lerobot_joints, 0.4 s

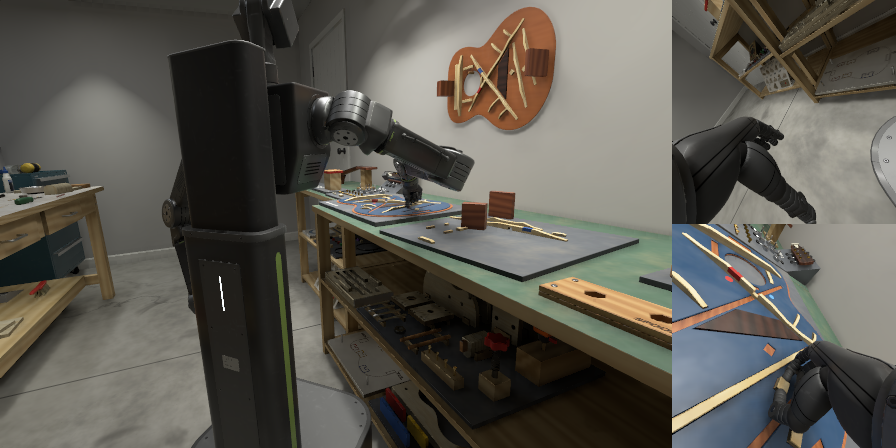R joints 53 45 -59 94 39 -68 45, 600 -223 804, 0 -1 -100, 100 1 0, 5, tips 15 26 90, 15 50 91, 6 37 55, -8 36 48, -18 35 43. L joints 8 43 -112 78 135 69 -31, 128 289 436, 6 5 -100, -98 -21 -7, 81, tips 13 10 103, 18 -89 104, 3 -90 105, -11 -90 102, -24 -88 86. Torso joints 641. Base. Camera -663 -513 1035, 88 42 -22, 42 -91 -5
{"right_j1.pos": 52.7, "right_j2.pos": 44.5, "right_j3.pos": -58.6, "right_j4.pos": 94.4, "right_j5.pos": 39.1, "right_j6.pos": -67.9, "right_j7.pos": 44.9, "right_grip.pos": 6, "right_thumb_x.pos": 15.1, "right_thumb_y.pos": 26.5, "right_thumb_z.pos": 89.9, "right_index_x.pos": 15.4, "right_index_y.pos": 50.2, "right_index_z.pos": 91.3, "right_middle_x.pos": 5.6, "right_middle_y.pos": 37.4, "right_middle_z.pos": 54.6, "right_ring_x.pos": -8.1, "right_ring_y.pos": 35.5, "right_ring_z.pos": 47.8, "right_little_x.pos": -18.2, "right_little_y.pos": 34.7, "right_little_z.pos": 43.4, "left_j1.pos": 7.6, "left_j2.pos": 43.2, "left_j3.pos": -112.0, "left_j4.pos": 78.0, "left_j5.pos": 134.8, "left_j6.pos": 68.6, "left_j7.pos": -31.0, "left_grip.pos": 100, "left_thumb_x.pos": 12.7, "left_thumb_y.pos": 10.4, "left_thumb_z.pos": 103.3, "left_index_x.pos": 17.7, "left_index_y.pos": -89.1, "left_index_z.pos": 104.2, "left_middle_x.pos": 3.4, "left_middle_y.pos": -89.6, "left_middle_z.pos": 105.2, "left_ring_x.pos": -10.5, "left_ring_y.pos": -90.1, "left_ring_z.pos": 102.1, "left_little_x.pos": -23.7, "left_little_y.pos": -87.9, "left_little_z.pos": 85.7, "t1.pos": 640.7, "forward.pos": 0.0, "left.pos": 0.0, "turn_left.pos": 0.0}

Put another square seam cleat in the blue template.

{"right_j1.pos": 52.8, "right_j2.pos": 44.7, "right_j3.pos": -58.4, "right_j4.pos": 93.6, "right_j5.pos": 39.9, "right_j6.pos": -66.4, "right_j7.pos": 43.3, "right_grip.pos": 0, "right_thumb_x.pos": 15.0, "right_thumb_y.pos": 29.4, "right_thumb_z.pos": 88.8, "right_index_x.pos": 16.1, "right_index_y.pos": 46.3, "right_index_z.pos": 89.4, "right_middle_x.pos": 5.6, "right_middle_y.pos": 36.9, "right_middle_z.pos": 54.9, "right_ring_x.pos": -8.2, "right_ring_y.pos": 35.2, "right_ring_z.pos": 48.0, "right_little_x.pos": -17.8, "right_little_y.pos": 34.3, "right_little_z.pos": 43.8, "left_j1.pos": 7.6, "left_j2.pos": 43.2, "left_j3.pos": -112.0, "left_j4.pos": 78.0, "left_j5.pos": 134.8, "left_j6.pos": 68.6, "left_j7.pos": -31.0, "left_grip.pos": 100, "left_thumb_x.pos": 12.6, "left_thumb_y.pos": 10.4, "left_thumb_z.pos": 103.3, "left_index_x.pos": 17.7, "left_index_y.pos": -89.1, "left_index_z.pos": 104.2, "left_middle_x.pos": 3.4, "left_middle_y.pos": -89.6, "left_middle_z.pos": 105.2, "left_ring_x.pos": -10.5, "left_ring_y.pos": -90.1, "left_ring_z.pos": 102.1, "left_little_x.pos": -23.7, "left_little_y.pos": -87.9, "left_little_z.pos": 85.7, "t1.pos": 640.7, "forward.pos": 0.1, "left.pos": 0.1, "turn_left.pos": 0.0}
